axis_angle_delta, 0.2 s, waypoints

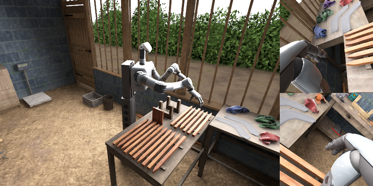R 623 -163 1057, 0 0 -100, 90 -43 1, 96, tips 17 -13 122, 29 106 123, 6 107 125, -18 107 121. L 479 181 1094, 0 0 -100, -100 0 0, 96, tips 17 13 122, 29 -106 123, 6 -107 125, -18 -107 121. Base. Camera 460 -1590 1815, -24 87 -44, 96 27 0

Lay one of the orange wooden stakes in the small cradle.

right position: 0.0 0.0 0.0
left position: 0.0 0.0 0.0
base: 0.0 0.0 0.0
